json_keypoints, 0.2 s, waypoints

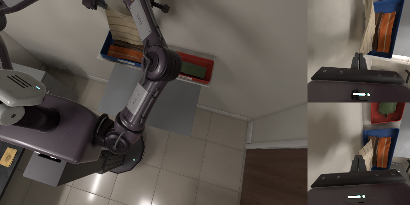R 663 -149 1380, 38 7 -92, -93 -1 -38, 2. L 662 79 1380, 37 -20 -91, -93 0 -38, 2. Base. Camera 62 -351 2041, 27 8 -96, 28 -96 0
{"right": {"points": [617.4, -157.7, 1490.9, 672.7, -148.7, 1384.2, 652.4, -148.8, 1375.9]}, "left": {"points": [617.5, 103.1, 1489.2, 651.9, 78.6, 1376.3, 672.2, 78.6, 1384.6]}, "base": [0.0, 0.0, 0.000]}

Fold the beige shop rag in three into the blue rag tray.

{"right": {"points": [617.6, -157.7, 1490.6, 673.4, -148.7, 1384.2, 652.1, -148.8, 1375.5]}, "left": {"points": [617.7, 103.1, 1488.9, 651.6, 78.6, 1375.9, 672.9, 78.6, 1384.6]}, "base": [0.0, -0.1, 0.000]}
